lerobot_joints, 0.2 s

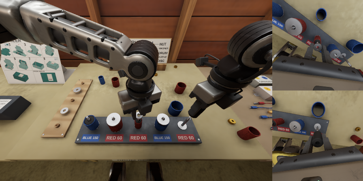R joints 122 63 -109 140 -73 86 -129, 281 -206 991, 0 0 -100, 39 -92 0, 31. L joints 111 12 -101 120 105 -74 126, 281 -10 961, 0 0 -100, 38 -92 0, 27. Torso joints 387. Base. Head 0 47. Camera 120 0 1259, 68 0 -73, 0 -100 0
{"right_j1.pos": 121.8, "right_j2.pos": 62.5, "right_j3.pos": -108.8, "right_j4.pos": 139.7, "right_j5.pos": -73.2, "right_j6.pos": 85.5, "right_j7.pos": -128.6, "right_grip.pos": 28, "left_j1.pos": 111.0, "left_j2.pos": 12.0, "left_j3.pos": -101.5, "left_j4.pos": 119.7, "left_j5.pos": 104.9, "left_j6.pos": -74.4, "left_j7.pos": 126.1, "left_grip.pos": 25, "t1.pos": 386.8, "forward.pos": 0.0, "left.pos": 0.0, "turn_left.pos": 0.0, "pan.pos": 0.0, "tilt.pos": 47.0}

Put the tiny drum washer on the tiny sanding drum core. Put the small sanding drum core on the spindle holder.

{"right_j1.pos": 120.6, "right_j2.pos": 62.3, "right_j3.pos": -109.5, "right_j4.pos": 140.1, "right_j5.pos": -74.8, "right_j6.pos": 84.6, "right_j7.pos": -128.1, "right_grip.pos": 24, "left_j1.pos": 110.1, "left_j2.pos": 11.9, "left_j3.pos": -102.6, "left_j4.pos": 119.8, "left_j5.pos": 103.5, "left_j6.pos": -73.7, "left_j7.pos": 126.3, "left_grip.pos": 22, "t1.pos": 386.8, "forward.pos": 0.0, "left.pos": 0.0, "turn_left.pos": 0.0, "pan.pos": 0.0, "tilt.pos": 47.0}
